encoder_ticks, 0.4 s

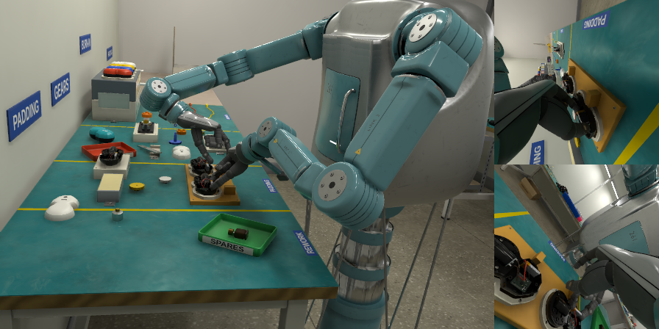R joints 70 29 -80 67 117 -109 -138, 386 -164 81, -27 29 -92, -95 6 30, 12, tips 17 39 125, 21 88 125, 6 45 63. L joints 36 16 -76 111 4 -55 -19, 388 -85 45, 67 -4 -74, 4 100 -1, 16, tips 15 -26 124, 14 -69 126, 7 -45 63. Torso joints 323. Base. Camera 528 940 431, -20 -93 -31, -98 18 9
2839,2373,1140,2810,3381,809,482,12,17,39,125,21,88,125,6,45,63,2459,2233,1187,3311,2090,1425,1830,16,15,-26,124,14,-69,126,7,-45,63,323,0,0,2048

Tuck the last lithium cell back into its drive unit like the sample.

2839,2373,1140,2810,3381,809,482,12,18,39,125,21,88,125,6,45,62,2459,2232,1187,3309,2091,1425,1830,26,15,-19,124,15,-76,125,7,-44,73,323,0,0,2048
